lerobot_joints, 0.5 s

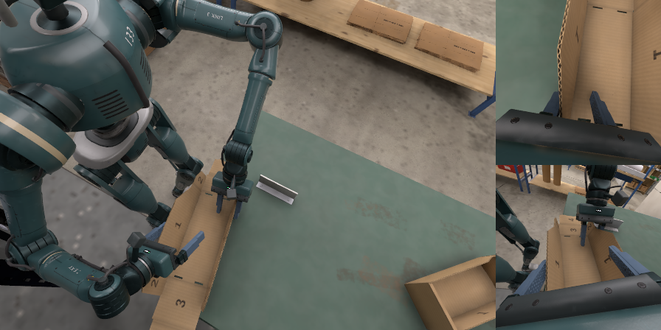R joints -6 32 15 119 -87 92 -90, 351 -216 112, 16 84 -52, 90 9 43, 110. L joints 93 9 -125 94 -96 23 4, 424 -93 20, 10 -53 -84, -99 -9 -6, 46. Torso joints 467. Base. Camera 529 -293 795, -13 43 -89, 91 40 6
{"right_j1.pos": -6.2, "right_j2.pos": 32.3, "right_j3.pos": 15.3, "right_j4.pos": 119.2, "right_j5.pos": -87.4, "right_j6.pos": 91.5, "right_j7.pos": -89.9, "right_grip.pos": 100, "left_j1.pos": 93.2, "left_j2.pos": 8.6, "left_j3.pos": -125.5, "left_j4.pos": 94.1, "left_j5.pos": -95.8, "left_j6.pos": 22.6, "left_j7.pos": 4.2, "left_grip.pos": 42, "t1.pos": 466.7, "forward.pos": 0.0, "left.pos": 0.0, "turn_left.pos": 0.0}

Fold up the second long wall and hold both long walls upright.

{"right_j1.pos": 11.0, "right_j2.pos": 31.9, "right_j3.pos": 3.6, "right_j4.pos": 103.4, "right_j5.pos": -90.8, "right_j6.pos": 91.7, "right_j7.pos": -89.0, "right_grip.pos": 100, "left_j1.pos": 92.6, "left_j2.pos": 7.9, "left_j3.pos": -125.9, "left_j4.pos": 93.5, "left_j5.pos": -96.5, "left_j6.pos": 22.7, "left_j7.pos": 4.6, "left_grip.pos": 42, "t1.pos": 466.4, "forward.pos": -0.1, "left.pos": 0.0, "turn_left.pos": 0.0}
